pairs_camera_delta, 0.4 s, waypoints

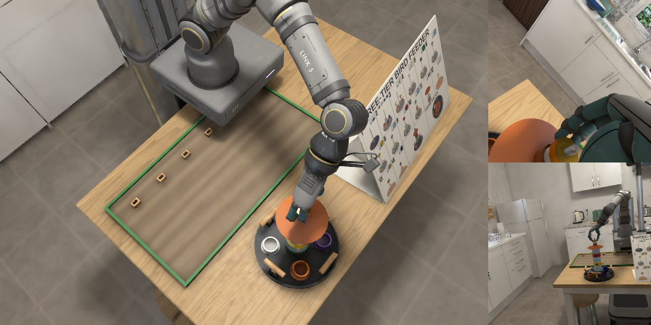R 123 96 774, 7 48 88, -65 69 -33, 19, tips 5 24 103, 22 53 105, 4 58 105. Base. Camera 1001, -7 -47 -88

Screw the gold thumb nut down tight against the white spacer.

position x=-2 y=-1 z=+1 rotation rx=+1.6 ry=+8.4 rz=+16.3 grip=-15 thumb thumb_x=+17 thumb_y=+28 thumb_z=-12 index index_x=-4 index_y=-12 index_z=-4 middle middle_x=+0 middle_y=-15 middle_z=-6 | base forward=+1 left=+0 turn_left=+0.0
